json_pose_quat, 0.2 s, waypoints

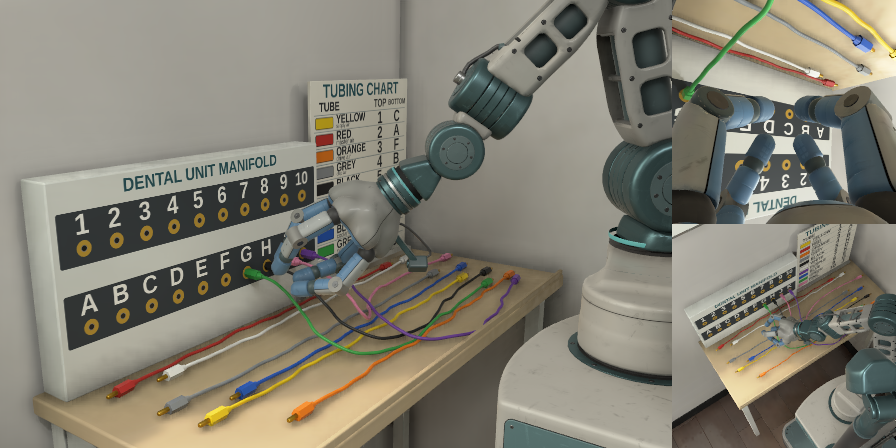R 479 89 952, 66 43 -62, -8 86 51, 32, tips 0 -25 158, 26 0 158, 0 26 158, -26 0 158. Camera -70 745 1212, 58 -79 -23, -81 -59 -1
{"arm": {"position": [0.479, 0.089, 0.952], "rotation": [0.352, 0.058, 0.897, 0.260], "gripper": 0.032, "thumb": [0.000, -0.025, 0.158], "index": [0.026, 0.000, 0.158], "middle": [0.000, 0.026, 0.158], "ring": [-0.026, 0.000, 0.158]}}

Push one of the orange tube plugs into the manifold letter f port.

{"arm": {"position": [0.439, 0.124, 0.945], "rotation": [0.297, -0.079, 0.903, 0.299], "thumb": [0.000, -0.026, 0.158]}}
